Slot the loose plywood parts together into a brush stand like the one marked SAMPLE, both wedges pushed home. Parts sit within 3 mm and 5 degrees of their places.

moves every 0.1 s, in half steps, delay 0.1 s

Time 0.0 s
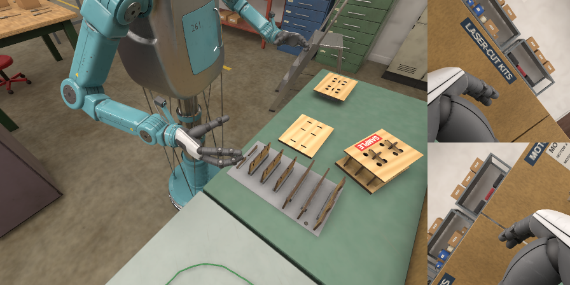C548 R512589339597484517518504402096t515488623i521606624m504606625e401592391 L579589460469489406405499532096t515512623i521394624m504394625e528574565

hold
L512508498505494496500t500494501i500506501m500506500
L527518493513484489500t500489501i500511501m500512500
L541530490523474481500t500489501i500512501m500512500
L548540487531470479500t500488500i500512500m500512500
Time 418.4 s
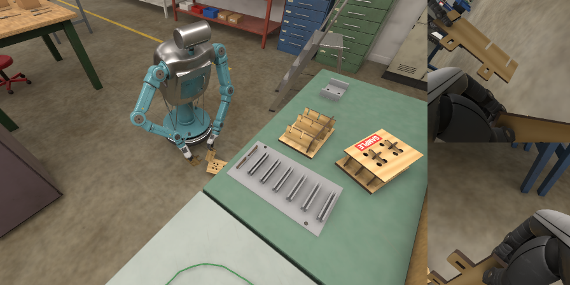C548 R456811498521593532534523409000t515539624i520555625m504555626e381716502 L493839541502599485557511582000t515462624i521446625m504448625e528739608

L528480493502500514500
L528482493502500514500
L528480493503500512500
L529480495503500512500
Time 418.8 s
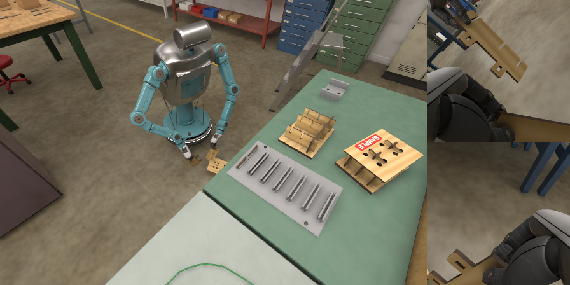C548 R456811498521593532534523409000t515539624i520555625m504555626e381716502 L498835539493599486555515582000t515462624i521446625m504448625e537735604

L530482493503500512500
L530484493503500512500
L530484493503500512500
L529484495503500512500
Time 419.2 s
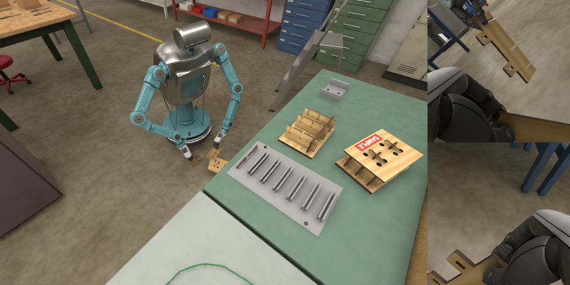C548 R456811498521593532534523409000t515539624i520555625m504555626e381716502 L504831538484598489554518582000t515462624i521446625m504448625e544730599

L525482494503500510500t500481493i499513495m501509495
L519482495504500508500
L511482496505500506500
L504482498505500504500
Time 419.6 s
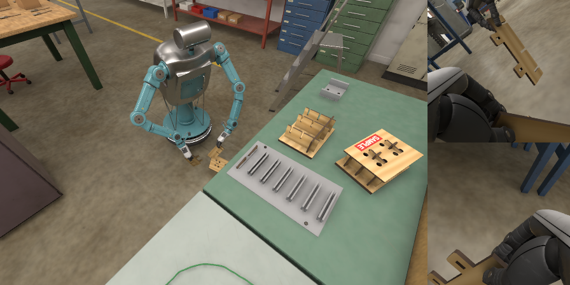C548 R456811498521593532534523409000t515539624i520555625m504555626e381716502 L509827537476597491552520583000t515463624i521447625m504448625e548726596

L500480500506500502500
Rt502520491m500492495 L498480499507500500500
L500480497
L501480498504500501500
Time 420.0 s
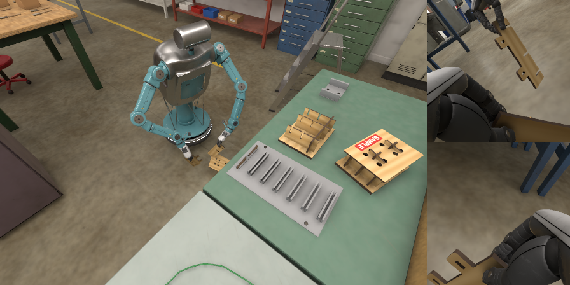C548 R456811498521593532534523409000t515539624i520555625m504555626e381716502 L509823537475597495552518584000t515463624i521447625m504448625e552723594

L501480498506500502500
L498480499506500502500
L498480499506500502500
L501480498506500502500
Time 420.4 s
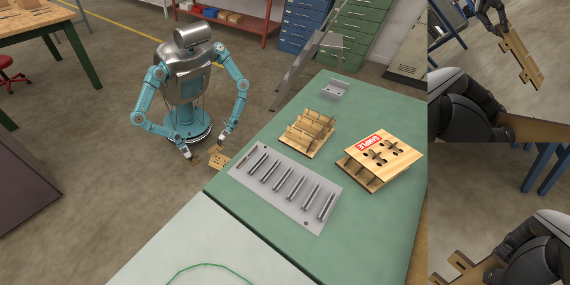C548 R456811498521593532534523409000t515539624i520555625m504555625e380716502 L509819537474597499551515585000t515463624i521447625m504448625e555719593

L501480498507500500500
L500480500507500500500
L501482498
L500486500504500501500
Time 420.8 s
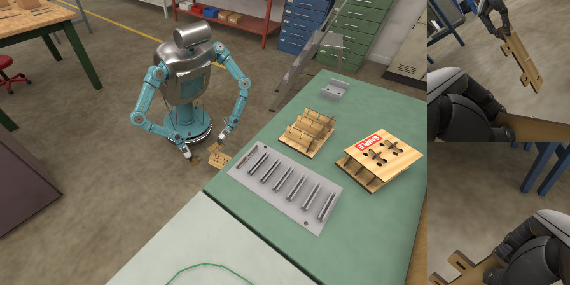C548 R456811498521593532534523409000t515539624i520555625m504555625e380716502 L509815537473596504551511585000t515463624i521447625m504448625e558714590

L500490500
hold
hold
hold
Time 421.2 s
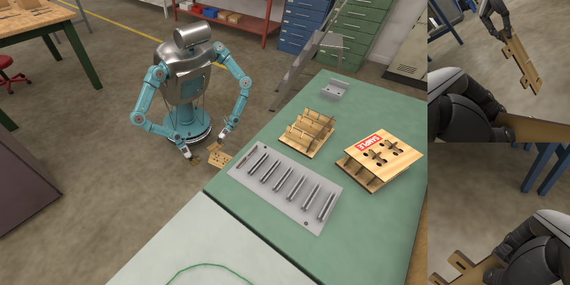C548 R456811498521593532534523409000t515539624i520555625m504555625e380716502 L509813537473596506551509585000t515463624i521447625m504448625e559712589

hold
R498494503t502520492m500493497 L502496504500496500500
R494486505 L506492509500492500500
R491480506 L511486516500486500500
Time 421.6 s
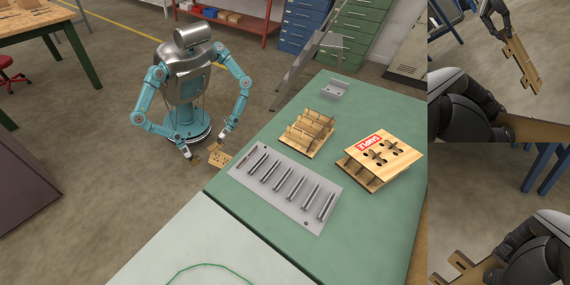C548 R456811498521593532534523409000t515539624i520555625m504555625e380716502 L509813537473596505550509586000t515463624i521447625m504448625e559712589

R490478507 L514482518500482500500t501480492i499512495m501508496
R491478508 L516480522499480502500
R490478507 L516480522499480502500
R490478510 L516480522500480500500
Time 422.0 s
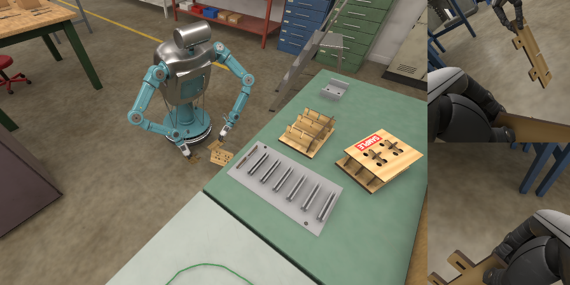C548 R454807499521593532534523409000t515539624i520555625m503555625e377713501 L512810540473596503541509591000t515463624i520447625m505448625e564714600

R490478510 L516478522500480500500
R490478507e488482493 L516478522500480500500
R490476507e489480492 L516480522500480500500
R490476507 L516482522500480500500
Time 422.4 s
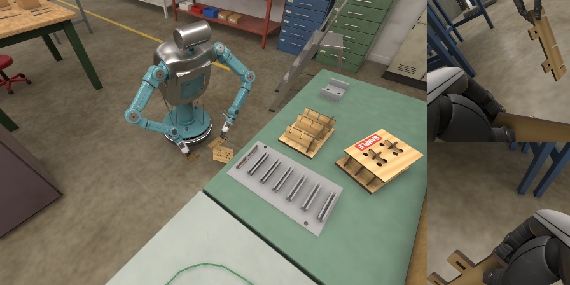C548 R452802501521593532534523409000t515539624i520555625m503555625e374710501 L515806545472596498526509596000t515463624i520447625m506448625e566716615

R490478510 L515480524499480502500
R491478508 L515480524499480502500
R491478508 L516480522500480500500
R490482507 L516480522500478500500
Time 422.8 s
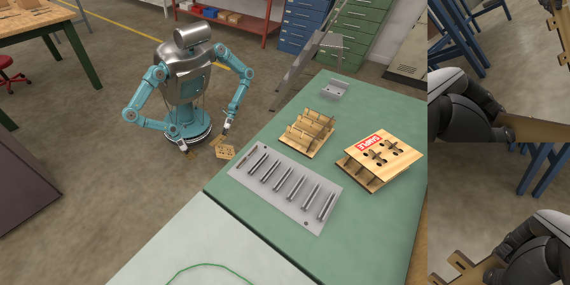C548 R450798503521593532534523409000t515539624i520555625m503555625e371706500 L518802549472596494513509599000t515463624i520447625m506448625e565718629

R491486506 L516480522500478500500
R495490504 L516480522502480501500
L516480522500480500500
L515480524500480500500
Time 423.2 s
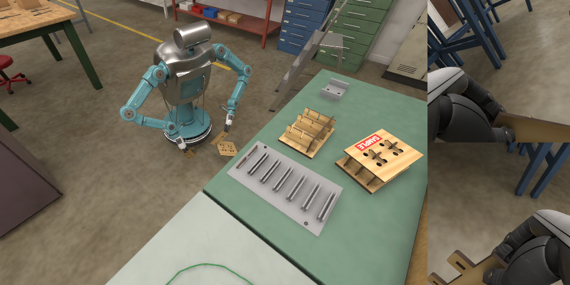C548 R448794504521593531534523409000t515539624i520555625m503555625e369704500 L522798554473596491497509600000t515463624i520447625m506448625e563718640

L515480524500480500500
L516480522500480500500
L514480521500480500500t502480492i500511495m499508496
L511484516500484500500
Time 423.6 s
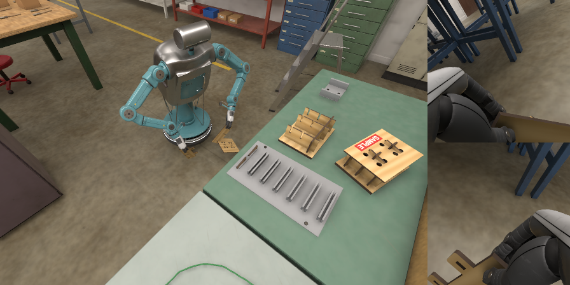C548 R448794504521593532534523409000t515539624i520555625m503555625e369704500 L525793559475596487481509598000t515463624i520447625m506448625e560717649

L507490510500490500500
L504494505500494500500
hold
hold
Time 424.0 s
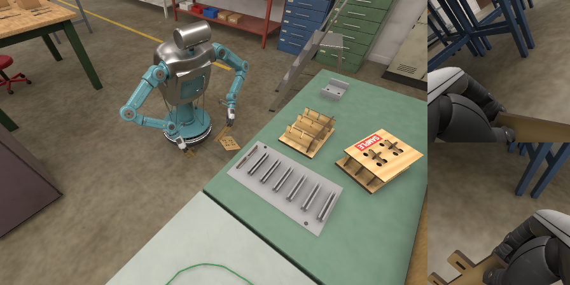C548 R448794504521593532534523409000t515539624i520555625m503555625e369704500 L527791562476596485473509596000t515462624i521446625m504448625e559716653

L500500500
hold
hold
R500498500t501520492i500486494 L500496500
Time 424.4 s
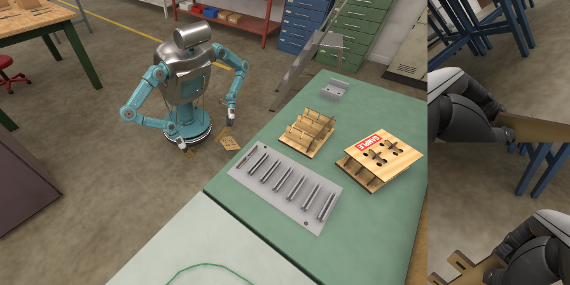C548 R448794504521593532534523409000t515539624i520555625m503555625e369704500 L527791562476596485472509596000t515462624i521446625m504448625e558716653

R500494500e496496505 L500492500e499492502
R501486498e493492512 L500486500e495488504
R501478498i498488495e492486517 L500478500e490484507
R500472500498500499500e492480517 L500472500e488478509
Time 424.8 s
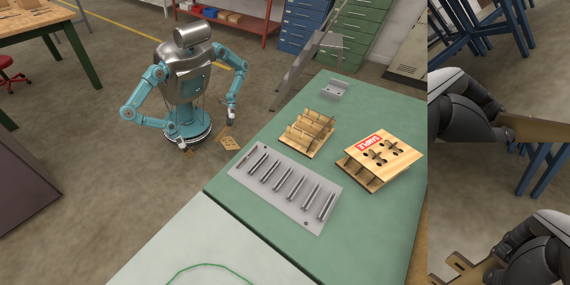C548 R448792504521593532534523409001t515539624i523554625m503555625e369703501 L527789562476596484472509596000t515463624i521447625m504448625e558715654

R500466500e492474517 L500466500e488472506
R500462500e492468517 L500460500e488466506
R498454499e491464518 L501452498498500499500e490460507
R500448500e490460517 L500448500e491458508
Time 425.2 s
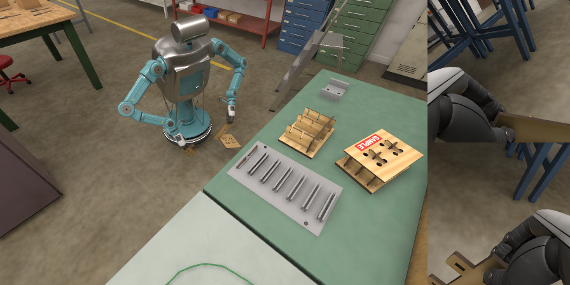C548 R448785504521593531534522409001t515539624i522554625m503555625e367698505 L527782562476596484472509596000t515462624i521447625m504448625e555709655

R500446500e491460516 L500446500e491458508
R500450500e494462515 L500450500e492458507
R500456500e494464515 L500454500e492458504
R500460500e496464515 L500458500e492460504
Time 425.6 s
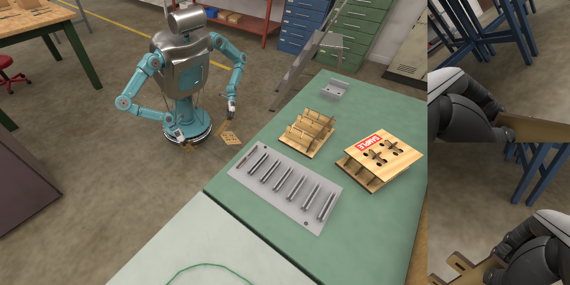C548 R448774504521593531534522409001t515539624i522554625m503555625e365689508 L527771561477596484472509596000t515462624i521446625m504448625e554700657

R500460500e498464513 L500458500e492460504
R500456500e496462512 L500456500e492460504
R500458500e498464513 L500458500e493460502
R500458500e498464513 L500458500e493458502
